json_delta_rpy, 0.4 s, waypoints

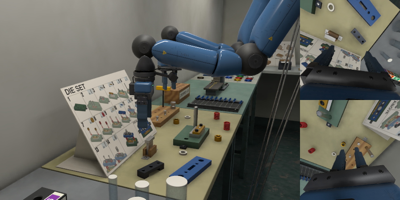R 511 -127 186, 0 0 -100, 91 40 0, 30. L 565 271 163, 0 0 -100, 0 100 0, 94. Base. Camera 440 1158 450, 12 -96 -25, -99 -12 0

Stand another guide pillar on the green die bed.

{"right": {"position": {"x": 93.6, "y": -23.9, "z": -10.0}, "rotation": {"roll": -0.1, "pitch": 0.0, "yaw": 6.0}}, "left": {"position": {"x": 0.5, "y": 0.4, "z": -1.2}}, "base": {"forward": 0.5, "left": 0.2, "turn_left": 0.0}}
